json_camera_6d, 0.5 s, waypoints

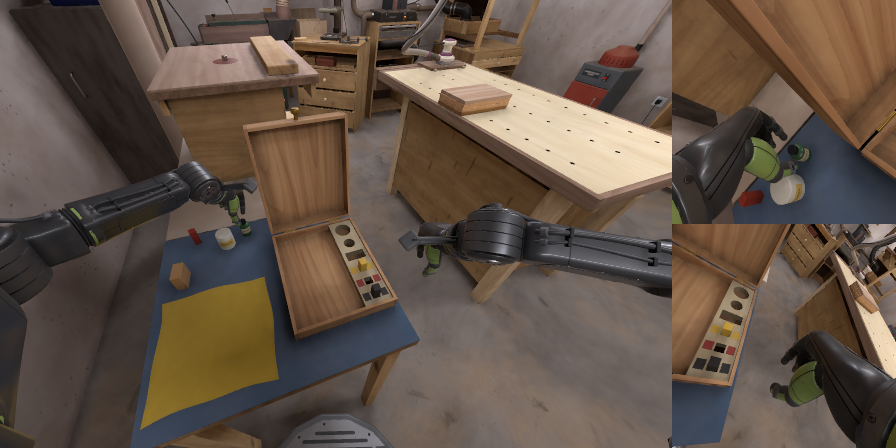R 192 83 543, 1 71 70, -2 -70 71, 20, tips 15 22 124, 15 72 126, 6 43 74, -10 40 66, -22 40 59. L -280 -23 729, -1 71 70, 4 70 -71, 20, tips 15 -22 125, 16 -71 125, 6 -44 74, -10 -40 66, -21 -39 59. Base. Camera 579, 0 -70 -71
{"right": {"position": [0.192, 0.083, 0.543], "rotation": [-1.000, 0.021, -0.012, -0.023, -0.701, 0.713], "gripper": 0.020, "thumb": [0.015, 0.022, 0.124], "index": [0.015, 0.072, 0.126], "middle": [0.006, 0.043, 0.074], "ring": [-0.010, 0.040, 0.066], "little": [-0.022, 0.040, 0.059]}, "left": {"position": [-0.280, -0.023, 0.729], "rotation": [0.999, -0.020, 0.036, 0.040, 0.704, -0.709], "gripper": 0.020, "thumb": [0.015, -0.022, 0.125], "index": [0.016, -0.071, 0.125], "middle": [0.006, -0.044, 0.074], "ring": [-0.010, -0.040, 0.066], "little": [-0.021, -0.039, 0.059]}, "base": [0.000, 0.000, 0.000]}

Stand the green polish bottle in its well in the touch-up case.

{"right": {"position": [0.192, 0.083, 0.543], "rotation": [-1.000, 0.021, -0.012, -0.023, -0.701, 0.713], "gripper": 0.020, "thumb": [0.015, 0.023, 0.124], "index": [0.015, 0.071, 0.126], "middle": [0.006, 0.043, 0.075], "ring": [-0.010, 0.040, 0.066], "little": [-0.022, 0.040, 0.059]}, "left": {"position": [-0.280, -0.009, 0.743], "rotation": [0.999, -0.020, 0.035, 0.039, 0.705, -0.708], "gripper": 0.021, "thumb": [0.015, -0.022, 0.124], "index": [0.016, -0.072, 0.125], "middle": [0.006, -0.044, 0.074], "ring": [-0.010, -0.041, 0.065], "little": [-0.021, -0.039, 0.059]}, "base": [0.000, 0.000, 0.000]}
